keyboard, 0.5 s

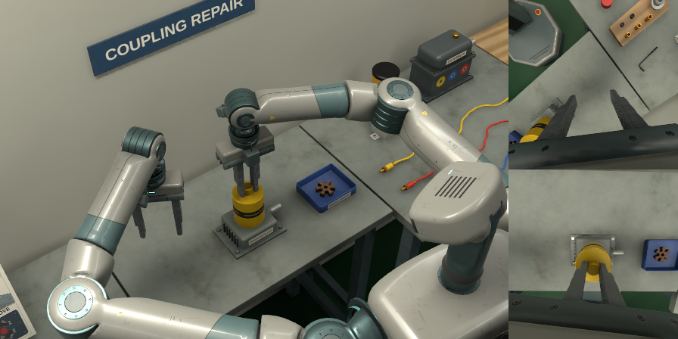R -52 1223 1099, 1 100 1, 89 -1 46, 25. L -244 1181 942, 0 100 0, -100 0 -8, 70. Base. Camera 1394, -2 72 69, 100 3 0

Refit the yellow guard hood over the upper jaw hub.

R> f3 x25
